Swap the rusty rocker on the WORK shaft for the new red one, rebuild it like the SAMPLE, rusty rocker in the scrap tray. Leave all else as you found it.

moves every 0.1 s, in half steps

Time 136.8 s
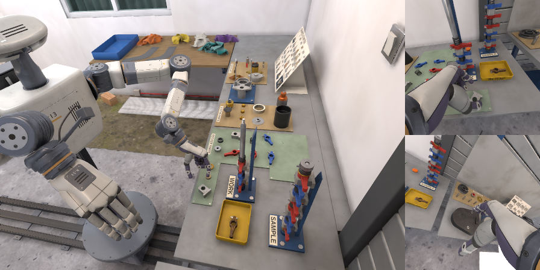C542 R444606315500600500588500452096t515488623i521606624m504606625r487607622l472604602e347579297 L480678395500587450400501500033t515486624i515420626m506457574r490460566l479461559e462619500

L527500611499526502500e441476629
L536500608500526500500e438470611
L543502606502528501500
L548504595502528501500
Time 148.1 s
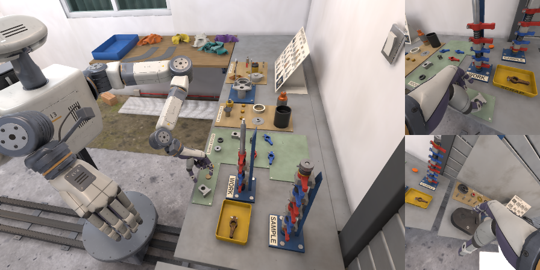C542 R444606315500600500588500452096t515488623i521606624m504606625r487607622l472604602e347579297 L483685394522587456410500456034t516487624i515419625m506456574r490459566l479460559e467615479

L493562496e494562498
L498548499e493548502
L500526500
hold
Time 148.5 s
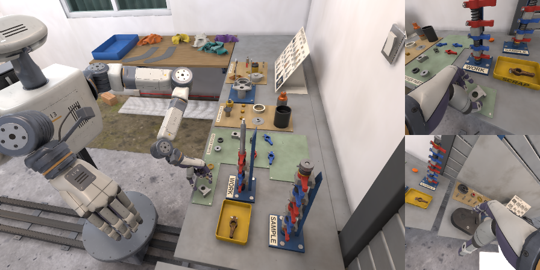C542 R444606315500600500588500452096t515488623i521606624m504606625r487607622l472604602e347579297 L482695394522587455410500456034t516487624i515419625m506456574r490459566l479460559e466626479

hold
hold
L500512500t499495500i500505500
L500524500e495526503
L498530499499498502500i500505500e493536504
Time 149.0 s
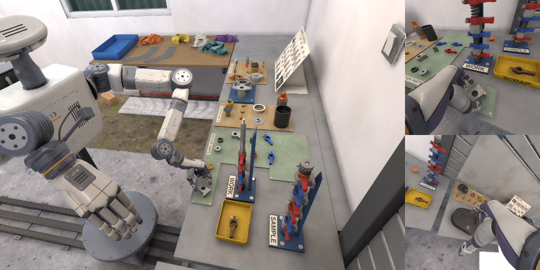C542 R444606315500600500588500452096t515488623i521606624m504606625r487607622l472604602e347579297 L482698393522587455410500456029t515484624i515423625m506456574r490459566l479460559e465628479

L500528500t500496500i500505500e493532504
L500522500t500496500i500505500
L500516500t500496500i500505500
L500508500t500496500i500505500
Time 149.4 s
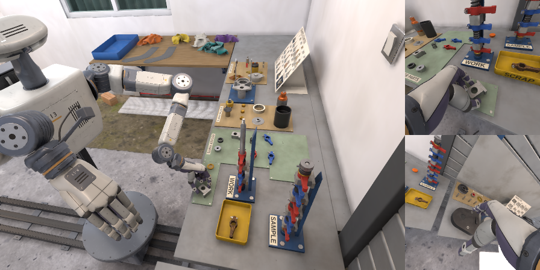C542 R444606315500600500588500452096t515488623i521606624m504606625r487607622l472604602e347579297 L482703393522587455410500456022t515479624i515429625m506456574r490459566l479460559e464633479

Lt500496500i500505500
Lt500496500i500505500
Lt500496500i500503500
Lt500496499i500505499
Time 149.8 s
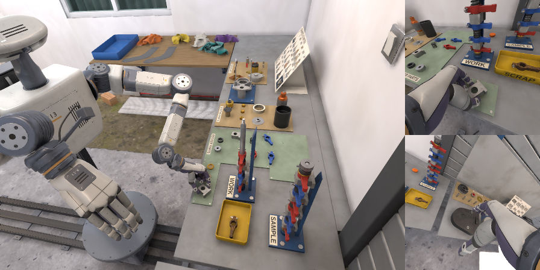C542 R444606315500600500588500452096t515488623i521606624m504606625r487607622l472604602e347579297 L482703394522587455410500456017t515476625i515432626m506456574r490459566l479460559e464633479

Lt501489497i502512496m500500498r500500498l500500498
Lt502482495i503519494m500500497r500500497
Lt502481495i503519494m500500497r500500497l501500497
Lt502481495m500500497r500500497
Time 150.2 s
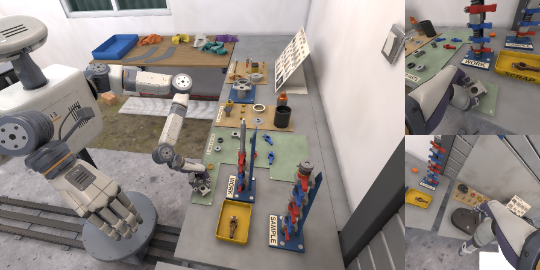C542 R444606315500600500588500452096t515488623i521606624m504606625r487607622l472604602e347579297 L482703394522587455410500456014t515475624i516434625m507456571r490460563l479460556e464633479

L500496500m500500497r500500497l501500498
L500480500m500500497r500500497l500500498
L500458500m500500497r500500497l500500498
L502432501501498498500
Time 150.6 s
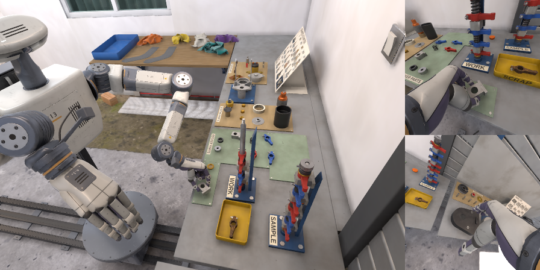C542 R444606315500600500588500452096t515488623i521606624m504606625r487607622l472604602e347579297 L482697394522587455410500455014t515475624i516434625m507456567r490460559l479460554e464631480

L502410501500494500500m500500497r500499497l500499498e509458507
L504396499500490500500e510448501
L509392498500486500500m500500497l500499498e509448496
L513392499500480500500e508450488
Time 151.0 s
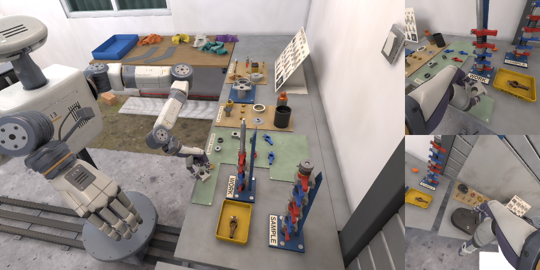C542 R444606315500600500588500452096t515488623i521606624m504606625r487607622l472604602e347579297 L483676394526587457414500448014t515475624i516434625m507456564r490459557l478459552e466622480

L515394498500478500500t503481495m500499498r499499499l500499499e506450479
L517392499500476500500e505438474
Re500498500 L517394499500474500500e503440474
L517392499500474500500r500499499e501444475
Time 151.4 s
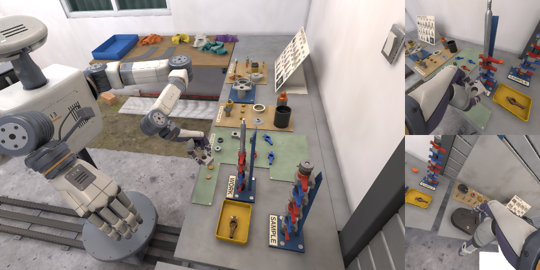C542 R444606315500600500588500452096t515488623i521606624m504606625r487607622l472604602e347579297 L487654394533587462425500434015t515475624i515434625m507455562r490458556l478458551e467610476

L517394499500474500500e498448470
L516392500500474500500e494434469
L517392499502474501500e488410470
L517392499502474499500e479394471
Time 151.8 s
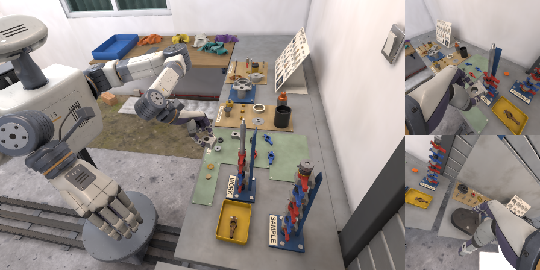C542 R444606315500600500588500452096t515488623i521606624m504606625r487607622l472604602e347579297 L491631394539587469439500421015t515475624i515434625m507455562r490457556l478458551e466596470

L517394499501476498500e468386472
L523396500500476500500e461392475
L533400501500476500500e456398473
L558424502500480500500e458418474
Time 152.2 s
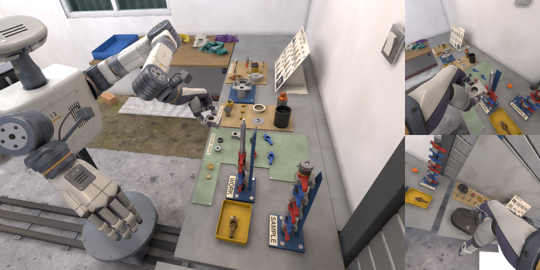C542 R444606315500600500588500452096t515488623i521606624m504606625r487607622l472604602e347579297 L497610394544587477453500412015t515475624i515434625m507455562r490457556l478458551e458573464

L582450502500486500500e464442473
L596482504e486482477
L596500504501498498500e502510480
L576516503e511522484
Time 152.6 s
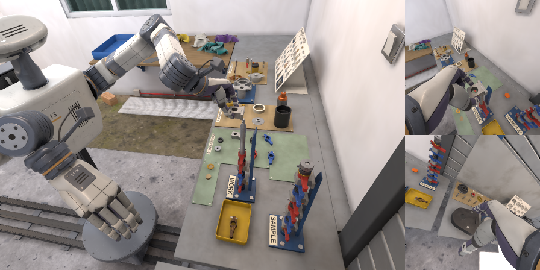C542 R444606315500600500588500452096t515488623i521606624m504606625r487607622l472604602e347579297 L516607395545587479457500410015t515475624i515434625m507455562r490457556l478458551e454567459

L551518502e509520490
L523512500e505512495
L506504500e502506501
Le499500502
